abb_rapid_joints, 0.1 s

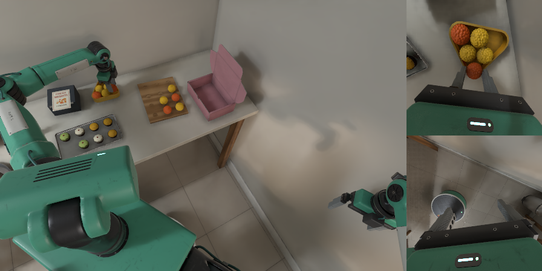R joints 0 109 10 106 111 -94 18, 448 -529 1123, 0 0 -100, 0 -100 0, 110. L joints 83 74 -89 86 -92 84 -53, 569 568 901, 1 0 -100, 91 42 1, 39. Torso joints 603. Base. Camera 79 -161 1785, 48 19 -86, 50 -86 9
T_ROB_R: MoveAbsJ [0.3,109.0,10.2,105.8,111.2,-94.4,18.2], vmax, fine, tool0;
T_ROB_R: g_MoveTo 110.0;
T_ROB_L: MoveAbsJ [83.1,73.7,-88.8,86.3,-91.8,83.9,-52.6], vmax, fine, tool0;
T_ROB_L: g_MoveTo 39.4;
Set_torso [603.1];
Set_base [0.0,0.0,0.0];

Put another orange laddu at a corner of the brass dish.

T_ROB_R: MoveAbsJ [0.3,108.9,10.2,105.8,111.2,-94.4,18.2], vmax, fine, tool0;
T_ROB_L: MoveAbsJ [81.7,73.5,-89.1,86.1,-92.1,82.2,-52.5], vmax, fine, tool0;
T_ROB_L: g_MoveTo 37.9;
Set_base [-0.1,0.2,0.0];
